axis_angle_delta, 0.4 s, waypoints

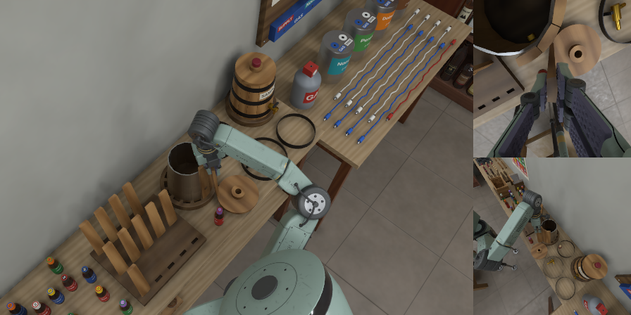R 640 -35 215, 0 -11 -99, 2 -99 11, 10. Base. Camera -23 193 1496, 46 -21 -86, -33 -94 6

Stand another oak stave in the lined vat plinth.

position: 9.1 -4.2 0.0; rotation: 0.07 -0.01 1.00 15.3; gripper: 0.0
base: 0.0 0.0 0.0
